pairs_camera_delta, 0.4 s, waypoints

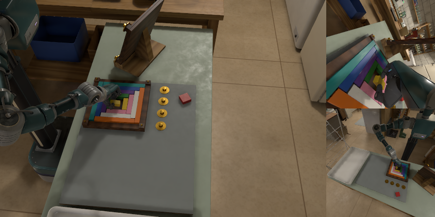R -211 -25 1354, 38 57 73, 7 -80 59, 8, tips 17 30 107, 18 62 108, 6 44 63, -10 43 56, -22 42 50. Base. Camera 1144, -1 -59 -81

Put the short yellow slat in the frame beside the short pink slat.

position x=+4 y=+7 z=+10 grip=-8 thumb thumb_x=+0 thumb_y=+7 thumb_z=-4 index index_x=+2 index_y=-9 index_z=-5 middle middle_x=+0 middle_y=+0 middle_z=+1 ring ring_x=+0 ring_y=+0 ring_z=+0 little little_x=+1 little_y=+0 little_z=+1 | base forward=+0 left=+0 turn_left=+0.0
